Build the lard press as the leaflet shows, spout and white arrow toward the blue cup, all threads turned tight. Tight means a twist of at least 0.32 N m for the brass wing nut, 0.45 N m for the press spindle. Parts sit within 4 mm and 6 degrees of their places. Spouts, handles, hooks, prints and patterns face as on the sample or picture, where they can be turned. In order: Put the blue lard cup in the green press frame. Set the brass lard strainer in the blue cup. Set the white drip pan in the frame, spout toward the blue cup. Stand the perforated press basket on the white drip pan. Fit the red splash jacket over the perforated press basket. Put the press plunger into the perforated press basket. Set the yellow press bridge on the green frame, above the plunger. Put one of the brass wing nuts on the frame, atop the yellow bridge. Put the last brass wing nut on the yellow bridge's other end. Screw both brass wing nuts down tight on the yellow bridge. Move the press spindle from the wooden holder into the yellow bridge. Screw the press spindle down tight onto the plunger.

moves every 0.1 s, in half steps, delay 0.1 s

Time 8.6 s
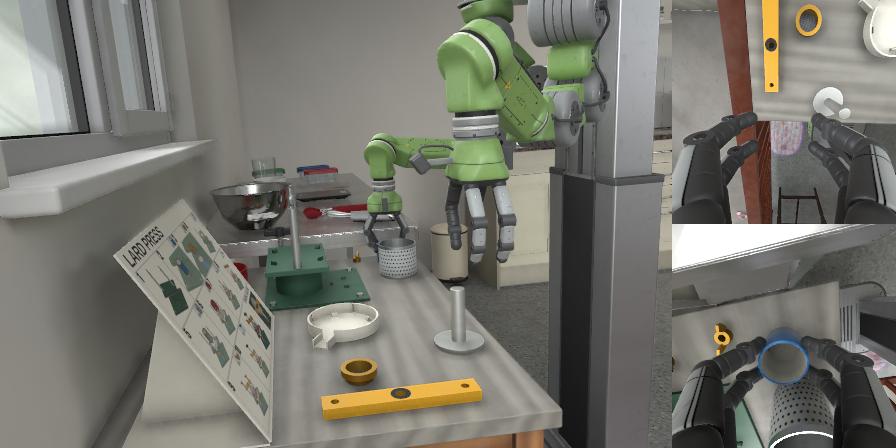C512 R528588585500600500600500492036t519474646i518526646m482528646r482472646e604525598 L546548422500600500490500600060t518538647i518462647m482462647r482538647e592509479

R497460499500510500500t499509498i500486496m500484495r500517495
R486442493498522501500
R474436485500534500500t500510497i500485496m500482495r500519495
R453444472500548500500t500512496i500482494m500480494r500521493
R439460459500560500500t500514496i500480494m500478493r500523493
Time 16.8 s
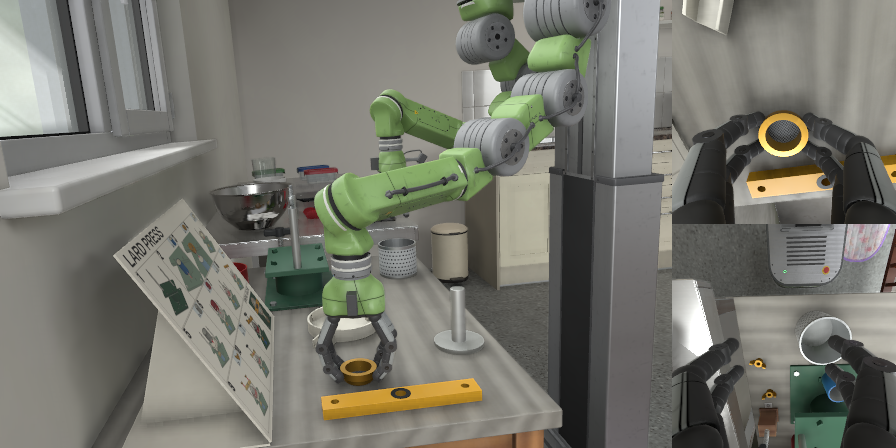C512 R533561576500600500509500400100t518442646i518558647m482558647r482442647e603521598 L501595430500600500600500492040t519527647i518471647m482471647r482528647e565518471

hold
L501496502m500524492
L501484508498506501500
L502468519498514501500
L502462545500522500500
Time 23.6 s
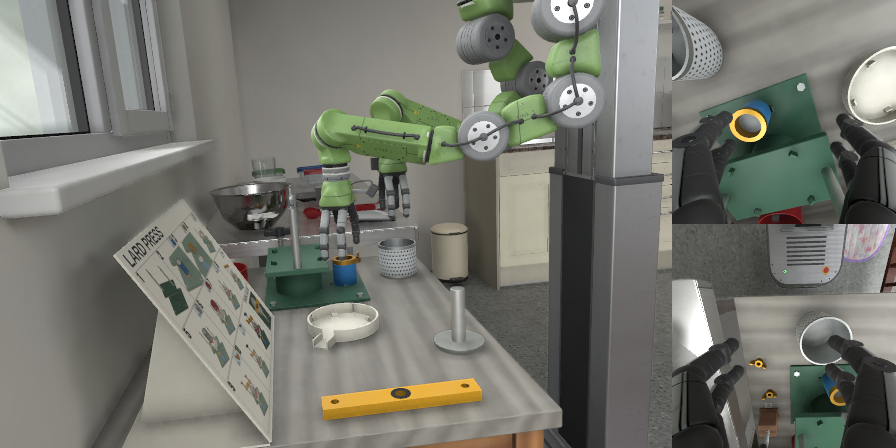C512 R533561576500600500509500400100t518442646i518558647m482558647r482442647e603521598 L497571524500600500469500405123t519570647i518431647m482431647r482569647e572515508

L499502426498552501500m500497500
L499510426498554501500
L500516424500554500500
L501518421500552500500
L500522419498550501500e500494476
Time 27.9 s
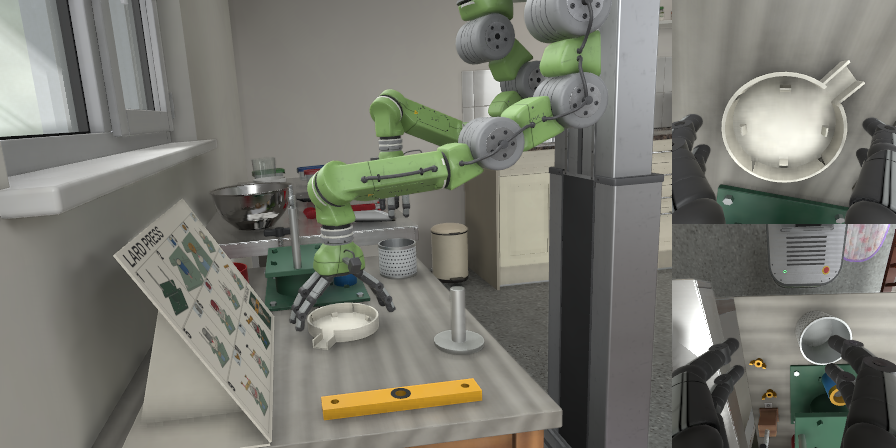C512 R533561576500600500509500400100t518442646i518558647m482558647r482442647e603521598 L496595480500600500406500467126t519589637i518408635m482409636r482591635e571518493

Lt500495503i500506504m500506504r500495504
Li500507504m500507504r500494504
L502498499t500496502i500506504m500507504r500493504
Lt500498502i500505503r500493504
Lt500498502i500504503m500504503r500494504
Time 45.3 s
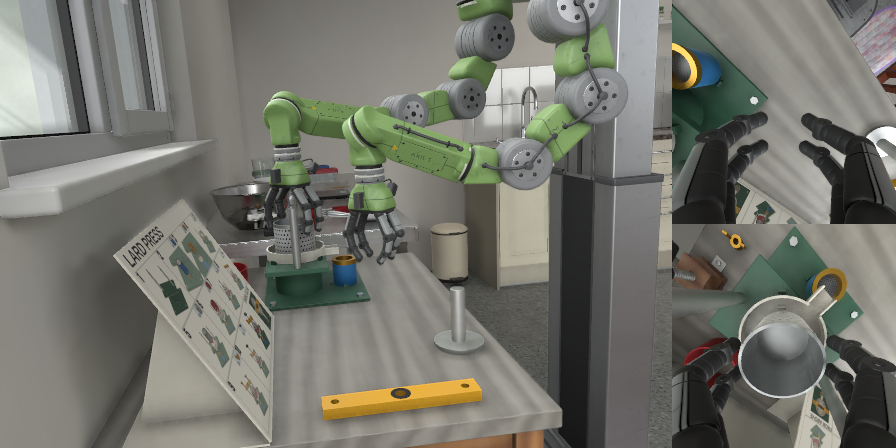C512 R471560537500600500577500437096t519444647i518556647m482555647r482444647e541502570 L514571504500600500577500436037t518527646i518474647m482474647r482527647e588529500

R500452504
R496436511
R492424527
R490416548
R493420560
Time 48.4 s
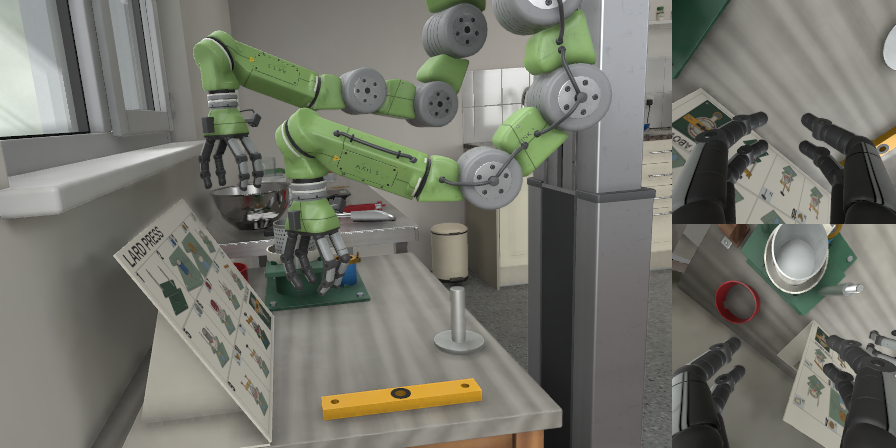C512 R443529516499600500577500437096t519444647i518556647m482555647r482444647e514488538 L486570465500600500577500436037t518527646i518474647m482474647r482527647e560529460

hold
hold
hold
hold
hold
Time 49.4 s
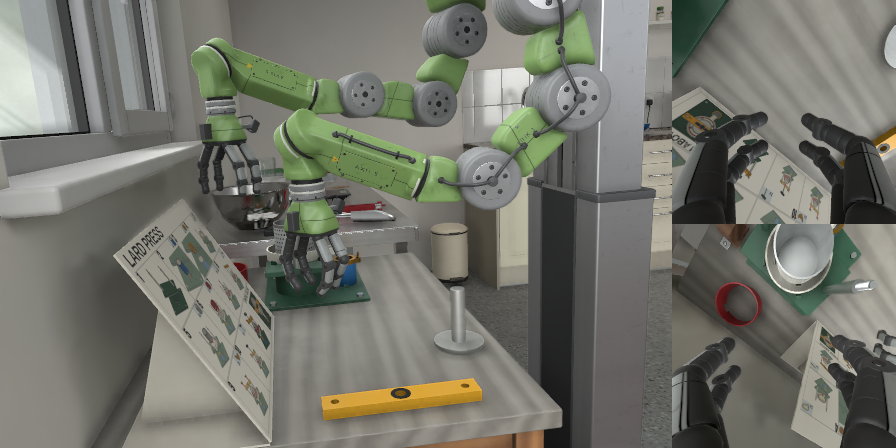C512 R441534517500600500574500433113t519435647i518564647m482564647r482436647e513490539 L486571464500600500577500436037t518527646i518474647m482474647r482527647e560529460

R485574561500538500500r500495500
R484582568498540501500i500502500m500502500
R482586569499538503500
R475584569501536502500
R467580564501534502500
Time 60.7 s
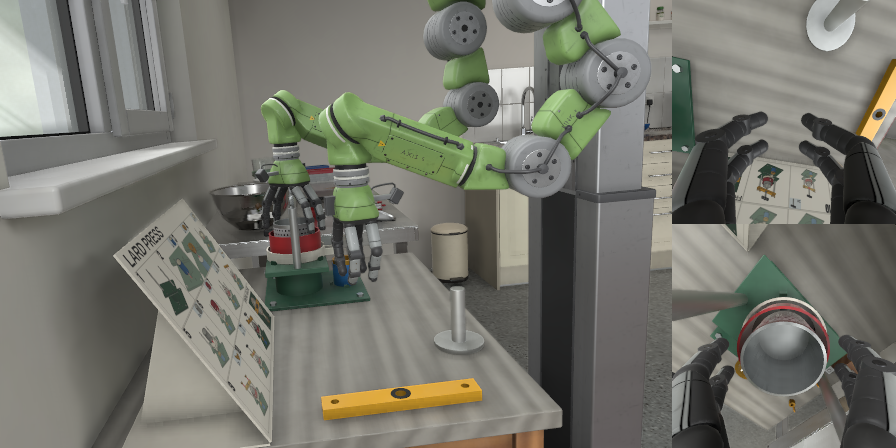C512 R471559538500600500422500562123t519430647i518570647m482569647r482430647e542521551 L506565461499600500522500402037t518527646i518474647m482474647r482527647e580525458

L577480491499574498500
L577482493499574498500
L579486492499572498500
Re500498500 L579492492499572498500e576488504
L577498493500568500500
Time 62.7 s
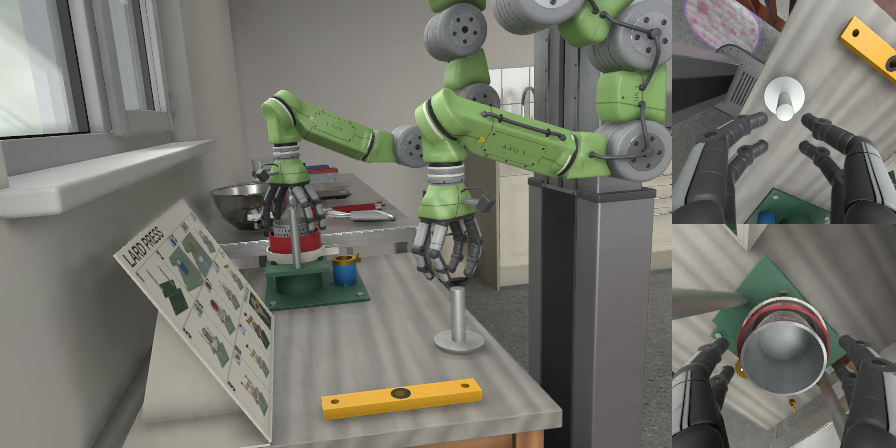C512 R471559538500600500422500562123t519430647i518570647m482569647r482430647e542521551 L542568457500600500419500442037t518527646i518474647m482473647r482527647e617523459

L502530499t500495500i500505500m500505500r500494500
L502518499i500505500m500505500
L503508501t500496500i500505500m500505500r500494500
Lt500496500i500505500m500505500r500494500
Lt500496500i500505500m500505500r500494500
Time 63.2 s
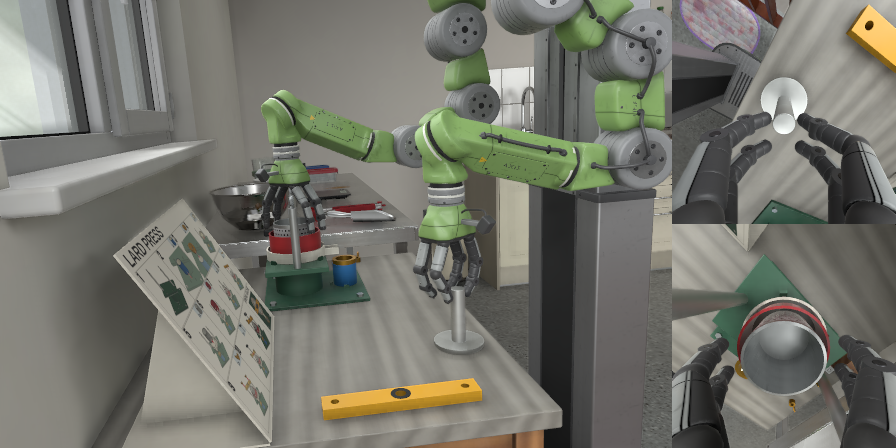C512 R471559538500600500422500562123t519430647i518570647m482569647r482430647e542521551 L542576457500600500419500442027t518522646i518479647m482478647r482521647e618525459

Lt500496500i500505500m500505500r500494500
Lt500501500i500501500m500505500r500494500
Lt500501500m500505500r500494500
Lm500505500r500494500
Lm500506500r500494500
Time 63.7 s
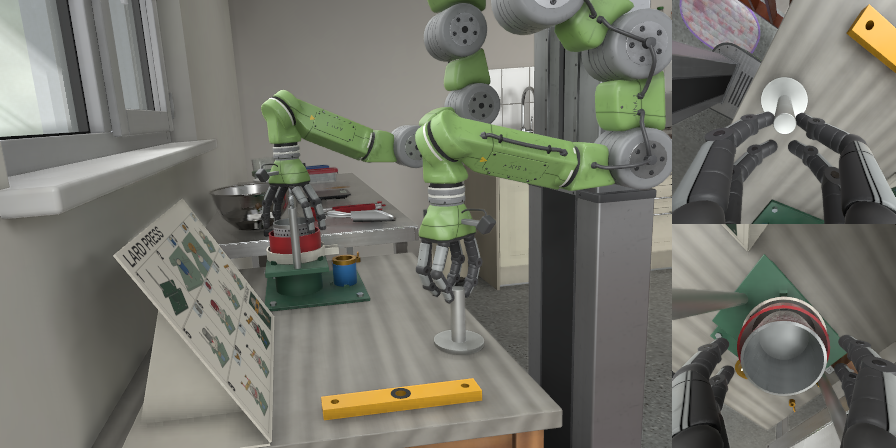C512 R471559538500600500422500562123t519430647i518570647m482569647r482430647e542521551 L542576457500600500419500442023t518520647i518481647m482486647r482512647e618525459

Lm500506500r500494500
Lm500506500
Lm500506500
Lt500487495i500520492m500517491r500482490
Lt500475488i500536480m500532477r500466476
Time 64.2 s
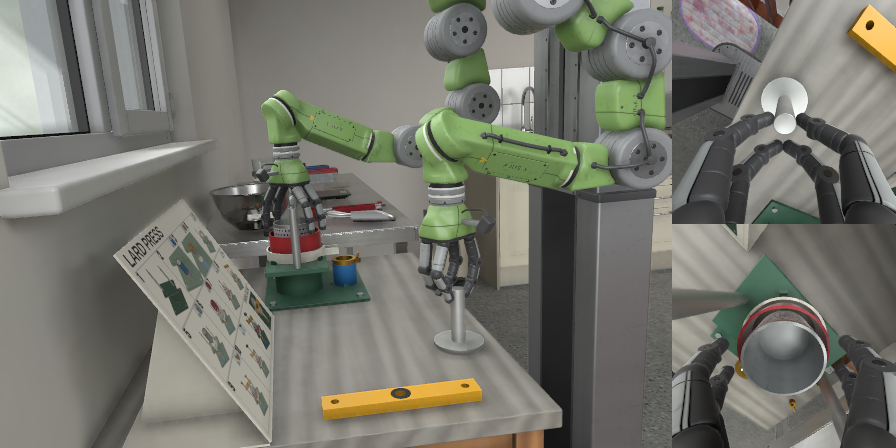C512 R471559538500600500422500562123t519430647i518570647m482569647r482430647e542521551 L542576457500600500419500442023t518520647i518481647m482492647r482506648e618525459

Lt500467481i500546468m500541464r500457463
Li500545469m500540466r500458465
Lm500540467
Lm500540468
hold
R500496500t500503500i500497500m500497500r500502500 L503494501
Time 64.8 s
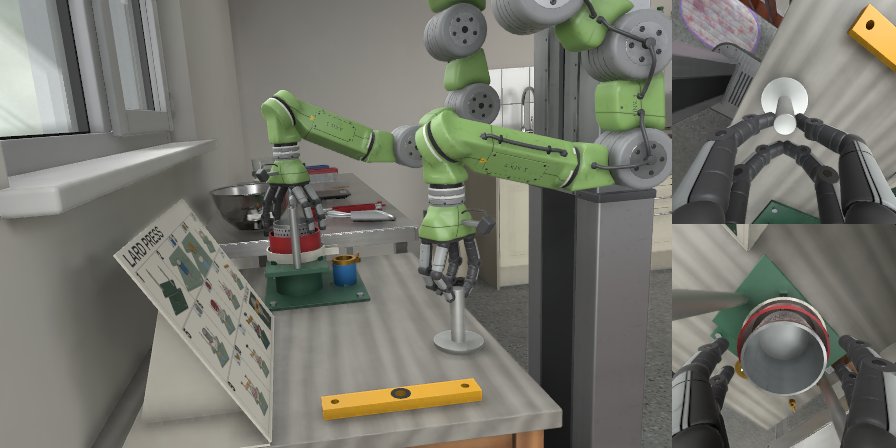C512 R471559538500600500422500562123t519430647i518570647m482569647r482430647e542521551 L542576457500600500419500442017t518517645i518484646m482495645r482504646e618526459

R498478501500498500500t500509500i500492500m500492500r500508500 L503476501
R495460504500494500500t500512500i500488500m500488500r500511500 L503456501
R480446513500486500500t500510500i500489500m500489500r500511500 L503446501
R460442519500476500500t500506500i500489500m500489500r500511500 L504448500
R444444526501468502500t500504500i500489500m500489500r500511500 L500462500
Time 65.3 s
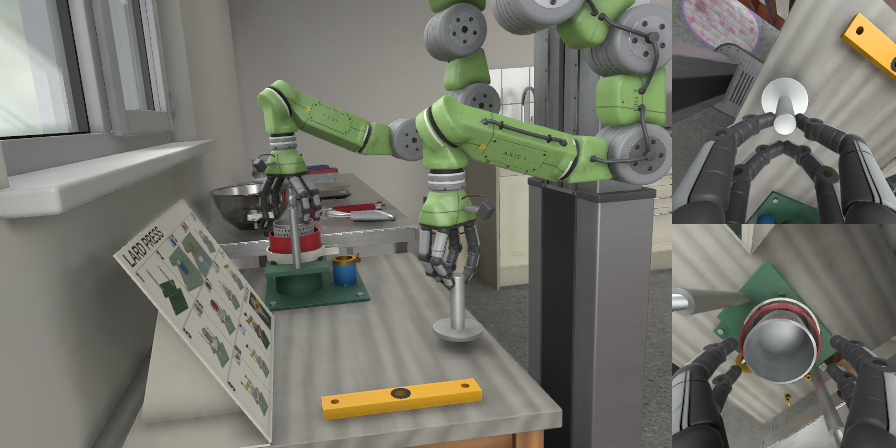C512 R467550539500600500417500556098t518443647i518557647m482557647r482442647e537512551 L543567457500600500419500442017t518517645i518484646m482495645r482504646e618522459

R436450529501464502500t500504500i500489500m500489500r500511500e445440504 L498478501e493496499
R446462527500470500500t500506500i500489500m500489500r500511500
R463474520500478500500t500508500i500488500m500489500r500511500
R481486512501488502500t500509500i500488500m500488500r500511500e484482503
R492490506t500509500i500488500m500488500r500512500e494484502 Le500498500
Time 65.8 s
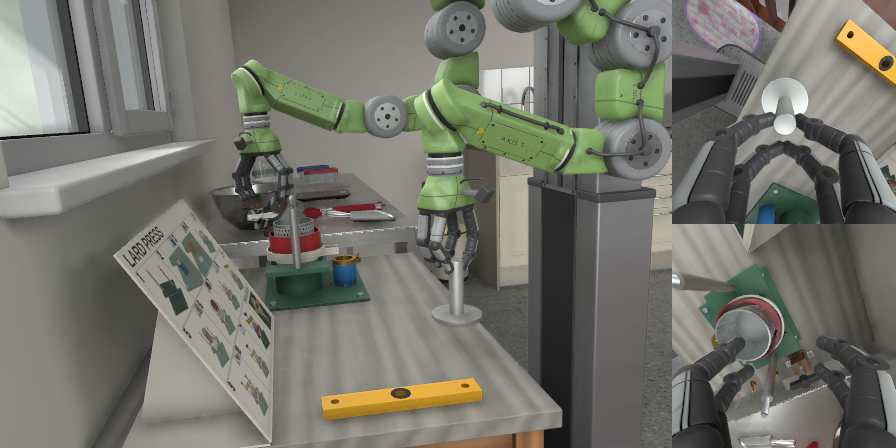C512 R454541545501600500406501534076t518450647i518542647m482542647r482457647e527502552 L542564457500600500419500442017t518517645i518484646m482495645r482504646e617522459

R499494503t500508500i500488500m500488500r500512500
Rt500509500i500488500m500488500r500512500
Rt500512500i500487500m500487500r500513500
Rt500512500i500488500m500488500r500513500
Rt500513500i500494500m500494500r500506500
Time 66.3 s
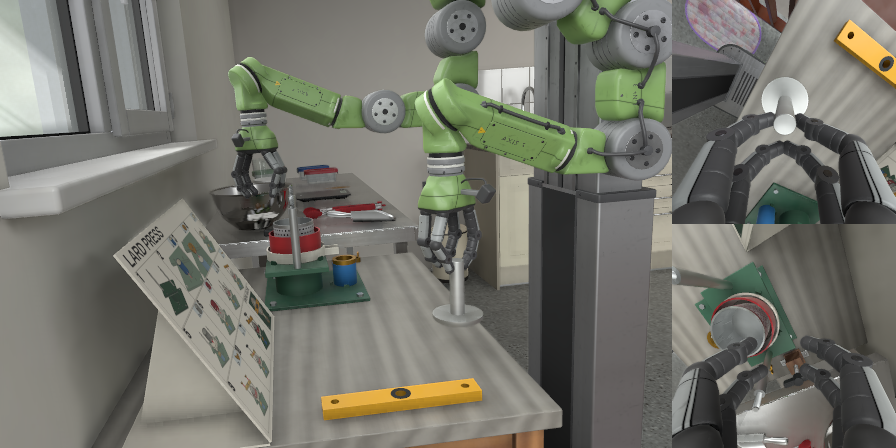C512 R453540546500600500405500533044t518465647i518524647m482525647r482474647e526500552 L542564457500600500419500442017t518517645i518484646m482495645r482504646e617522459

Rt500513499i500495499m500495499r500506499
Rt500502499i500496499m500496499r500504499
Rt500506498i500488496m500488496r500513496
Rt500503500i500499500m500499500r500501500 B499499499
Ri500502501 B497498498
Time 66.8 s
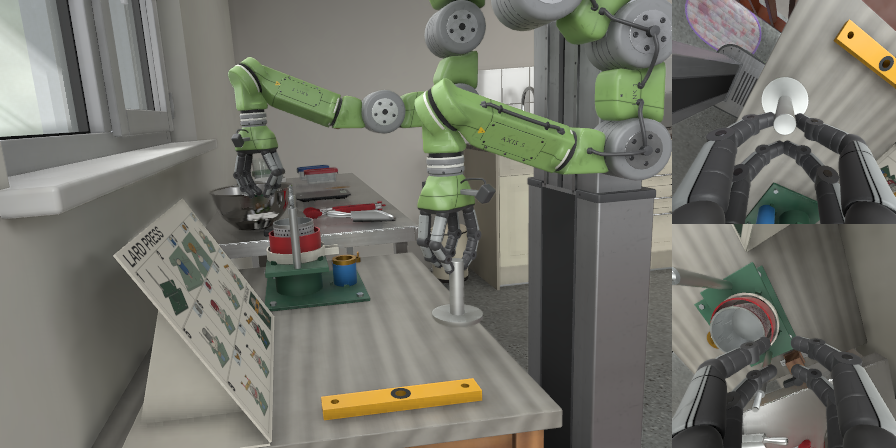C512 R453540546500600500405500533020t518478646i518514646m482514646r482485646e526500552 L542564457500600500419500442017t518517645i518484646m482495645r482504646e617522459

Rt500503501 B495497496
Rt500504499i500494498m500494498r500506498 B493496495
Rt500501500i500501500m500502500r500499500 B494496496
Rt500501500
Rm500504501 B499500499
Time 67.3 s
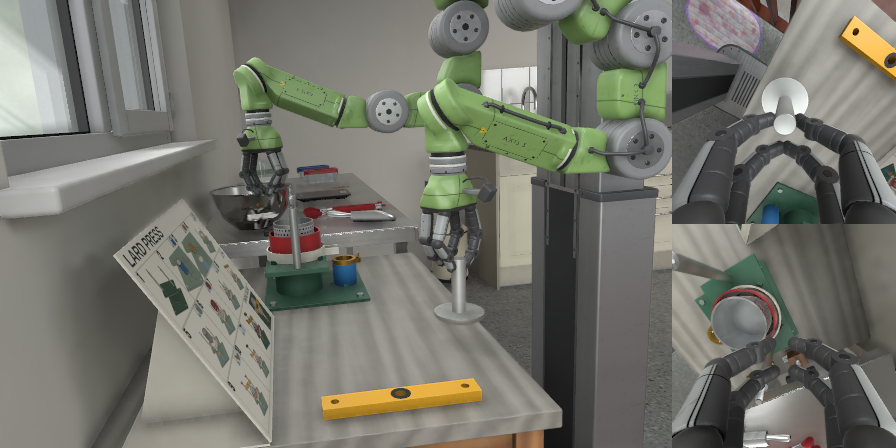C512 R456540550500600500406500534011t518484646i518512645m482512645r482488645e529500555 L544564460500600500418500443017t518517645i518484646m482495645r482504646e619522461

Rm500502501r500498501
B498499499
B497498498
B496498497
B496498497
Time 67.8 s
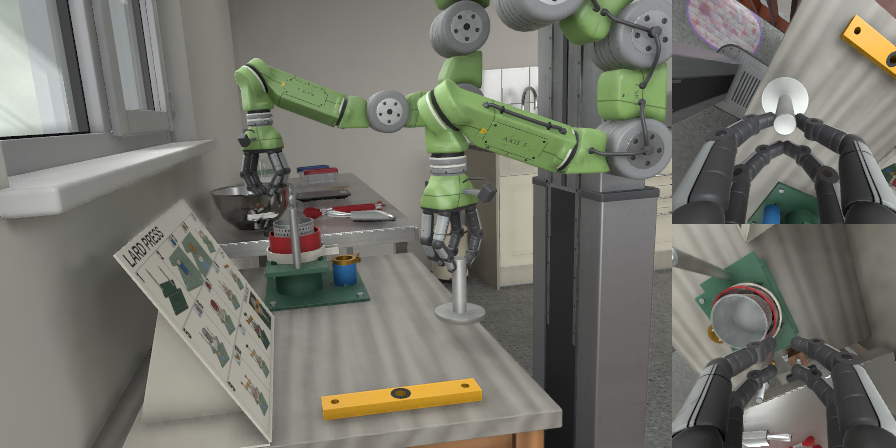C512 R456540550500600501406500534015t518485646i518516646m482516647r482484647e530500556 L544564460500600500418500443017t518517645i518484646m482495645r482504646e619522461

B496497497
B496497497
B496497497
B496498498
B497498498
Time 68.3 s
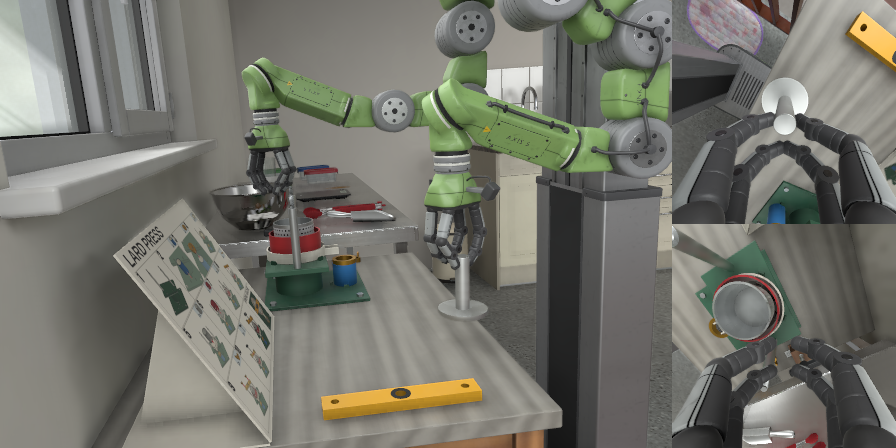C512 R459540554500600500406500535015t518485646i518516646m482516647r482484647e533500558 L546564463500600500417500444017t518517645i518484646m482495645r482504646e620522462

B497498498
hold
B498499499
hold
hold
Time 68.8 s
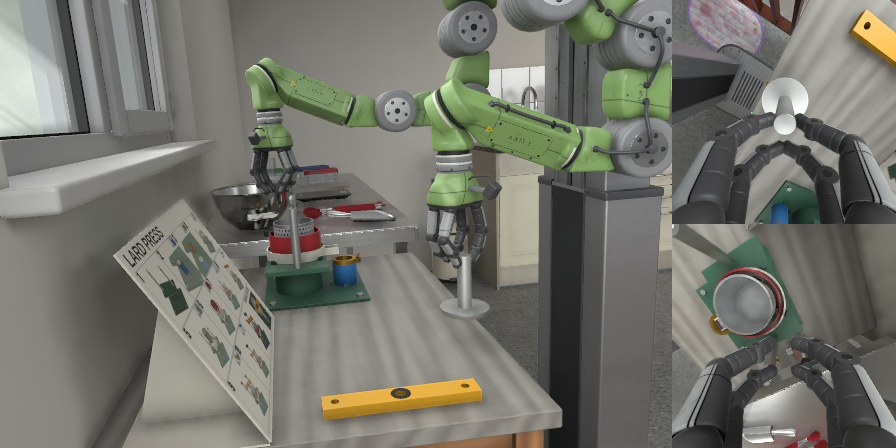C512 R461540556500600500407500536015t518485646i518516646m482516647r482484647e534500560 L547564464500600500417500445017t518517645i518484646m482495645r482504646e621522463

hold
hold
hold
hold
hold
hold
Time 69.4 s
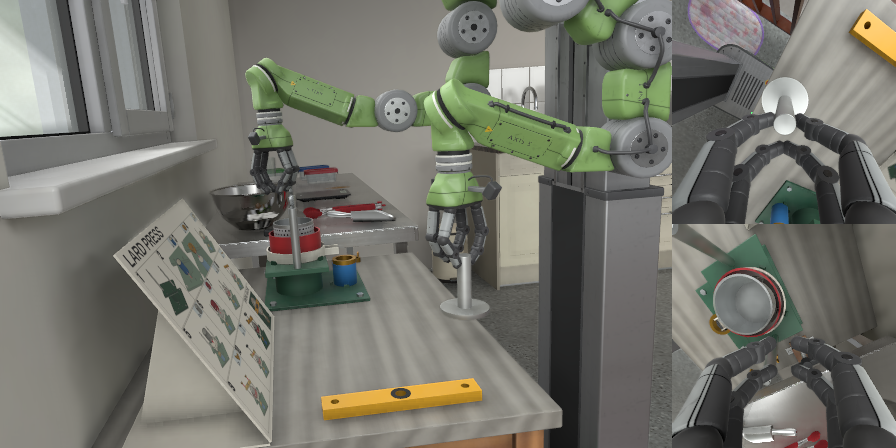C512 R461540556500600500407500536015t518485646i518516646m482516647r482484647e535500560 L547564464500600500417500445017t518517645i518484646m482495645r482504646e622522463

hold
Lm500539468
Lm500538468r500460465
Lt500469483i500545469
Lm500537468r500461466
Lm500536468r500462466
Lr500463467
Lm500535469r500464467
Lm500535470r500466468
Lm500534471r500466469
R503494501 Lm500535472r500465470e497510499
R503476501 Lr500464471
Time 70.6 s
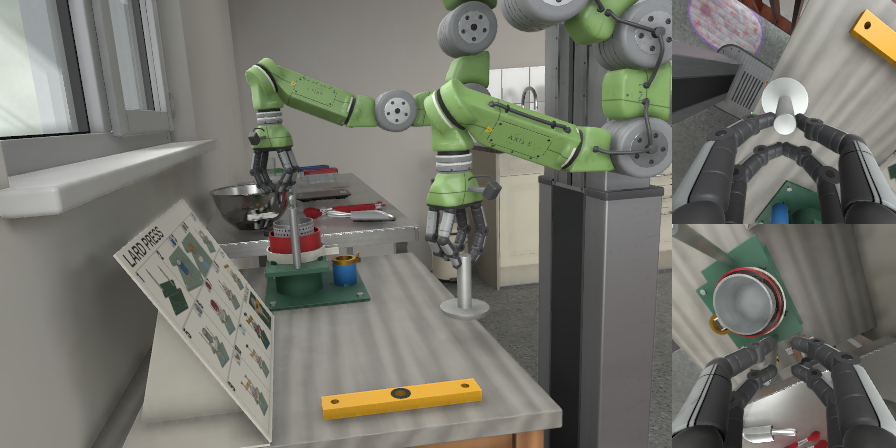C512 R461540556500600500407500536015t518485646i518516646m482516647r482484647e535500560 L547564464500600500417500445017t518517645i518484646m482494642r482503642e622522463

R503458501 Lm500536473
R503450501 Lm500537473r500463471
R503456501 Lr500462471
R502468499 Lm500538472
R502482499 Lr500461471
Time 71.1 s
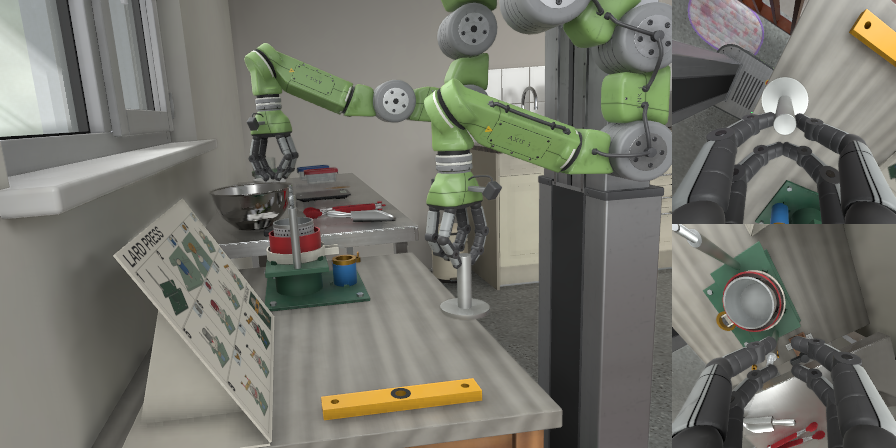C512 R461531556500600500407500536015t518485646i518516646m482516647r482484647e534494560 L547564464500600500417500445017t518517645i518484646m482494643r482503643e621523463

Lm500539472r500461470
Lm500538472r500462470
Lm500539471r500461469
R503498501 Lm500540470
hold
hold
hold
R503498501
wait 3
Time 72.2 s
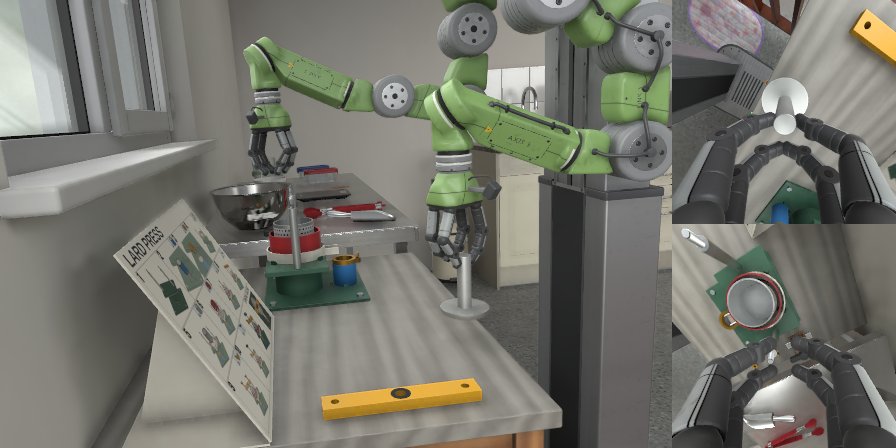C512 R461528556500600500407500536015t518485646i518516646m482516647r482484647e534492560 L547564464500600500417500445017t518517645i518484646m482495644r482504644e621523463

B496497497
B485491489
B471483480
R513496510 B460477473
B457475471
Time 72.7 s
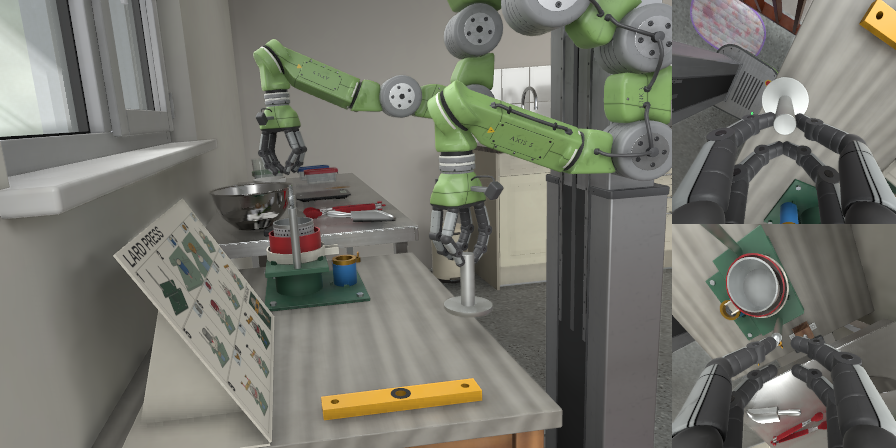C512 R469529565501600501408500539015t518485646i518516646m482516647r482484647e541492565 L552564470501600501415501448017t518517645i518484646m482495644r482504644e626523466

B462478474
B473484482
B488493492
hold
hold
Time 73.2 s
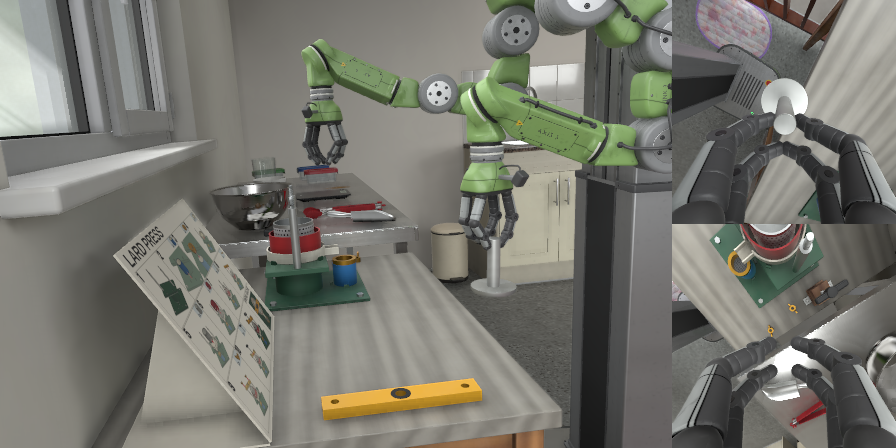C512 R491528586499600500411499546015t518485646i518516646m482516647r482484647e561492580 L566563485499600500411499454017t518517645i518484646m482495644r482504644e638523475

hold
hold
hold
hold
hold
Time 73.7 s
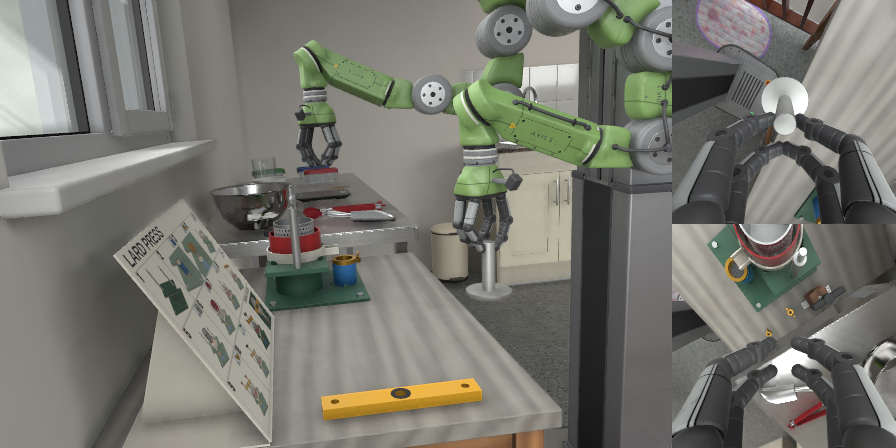C512 R488528584500600500411500545015t518485646i518516646m482516647r482484647e561492580 L564563483500600500411500454017t518517645i518484646m482495644r482504644e637523475

Li499545468r500459468
hold
hold
L490492511500496500500
L475486528500492500500
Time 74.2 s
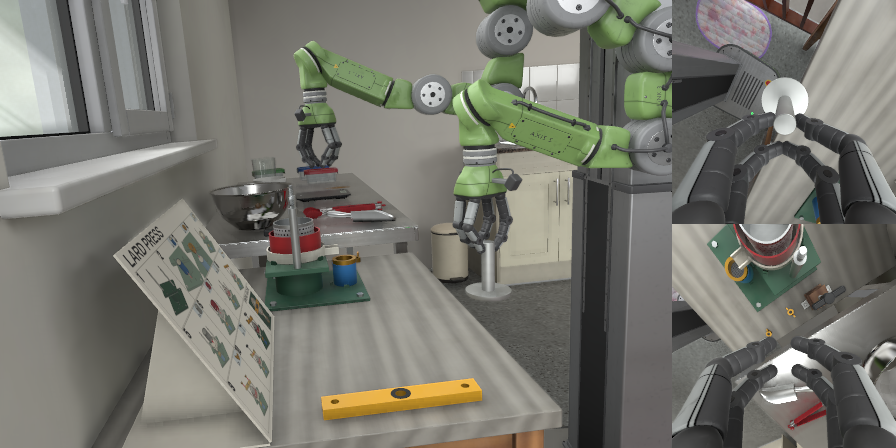C512 R487529584500600500411500545015t518485646i518516646m482516647r482484647e560492580 L563564483500600500411500454017t518517645i518484646m482494644r482503645e637523475

L454482544500488500500i499545468
L437480555500484500500i499545468
L421474564500478500500i499545468
L414470569501472502500i499545468
L413464570501466502500i499545468
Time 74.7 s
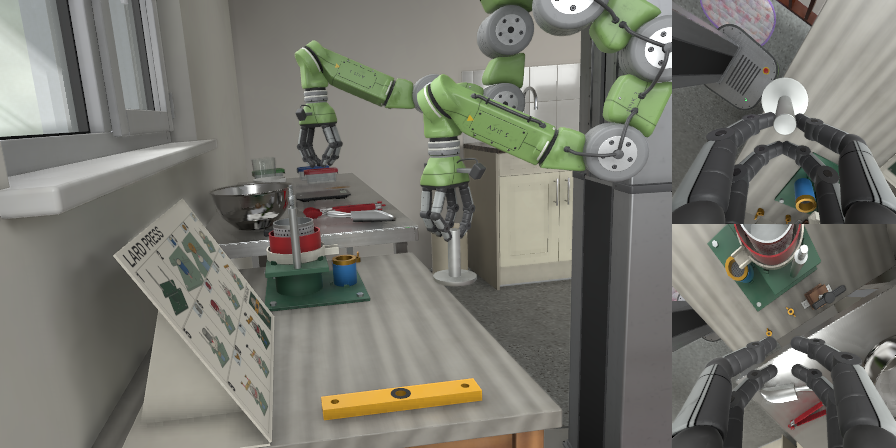C512 R488528584500600500411500545015t518485646i518516646m482516647r482484647e560492580 L547559497501600500419500441017t518517645i518484646m482494644r482503645e618524474

L414460569501460502500i499545468
L413454566501454502500i499545468
L413450561501448502500i499545468
L412442553501446502500i499545468
L409438546501446502500i499545468
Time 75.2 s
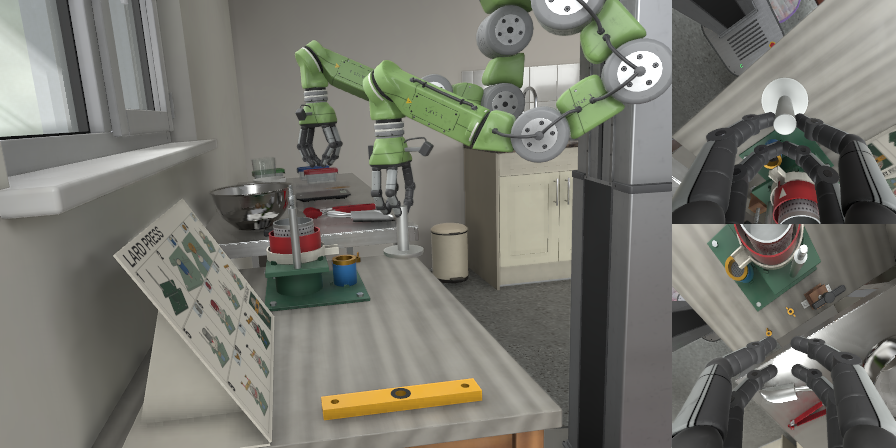C512 R488528584500600500411500545015t518485646i518516646m482516647r482484647e561492580 L524548515501600499450500414017t518517645i518484646m482494644r482503645e592515483

L406438540502452504500i499545468
L403438537502458504500i499545468
L402440536501464502500i499545468
L401444534501470502500i499545468
L397448533501474502500i498545468
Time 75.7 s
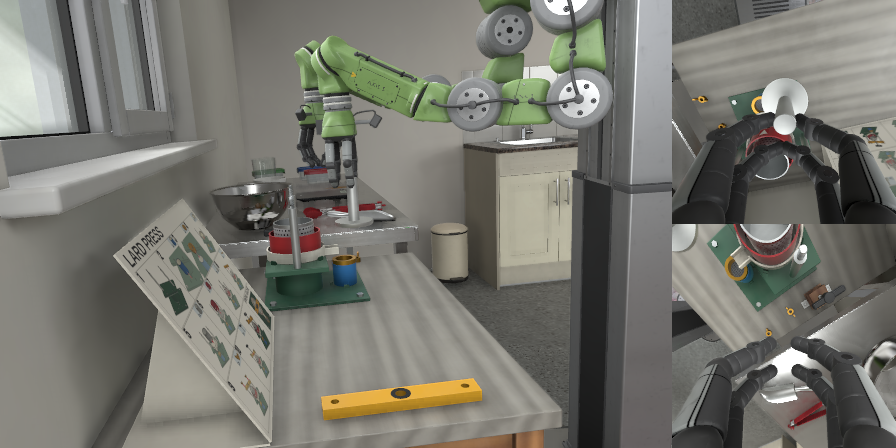C512 R488528584500600500411500545015t518485646i518516646m482516647r482484647e561492580 L499534526501600499486499401017t518517645i518484646m482494644r482503645e567500495

L395454534501476502500i498545468
L399464533502476504500i498545468
L404476530502478504500i498545468
L423494522502486504500i498545468
L444512516503492503500i498545468
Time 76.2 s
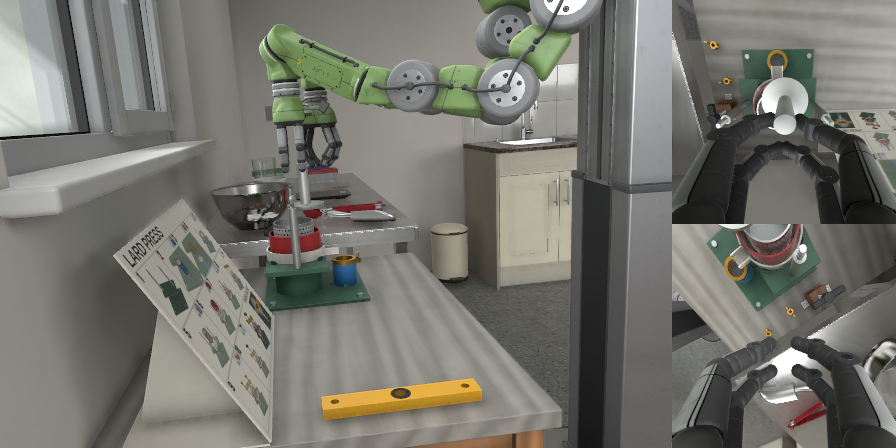C512 R488529584500600500411500545015t518485646i518516646m482516647r482484647e561492580 L472525535501600499507499400017t518517645i518484646m482494644r482503645e541489506

L468524507i498545468
L487524501i498545468
L498518496501500502500i498545468
L503508497i498545468
L503500497i498545468e511460495
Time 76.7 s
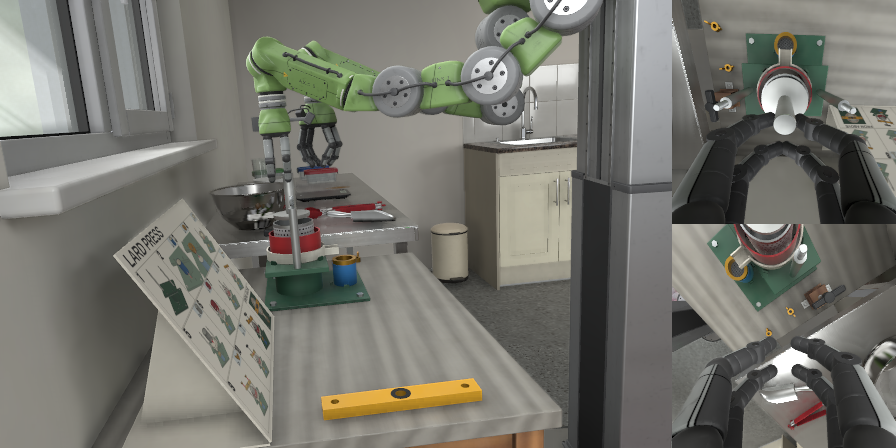C512 R488528584500600500411500545015t518485646i518516646m482516647r482484647e561492580 L466531537501600500510500400017t518517645i518484646m482494644r482503645e534491508

L503498497i498545468
L503498497i498545468
Li498545468
Li498545468
Li498545468
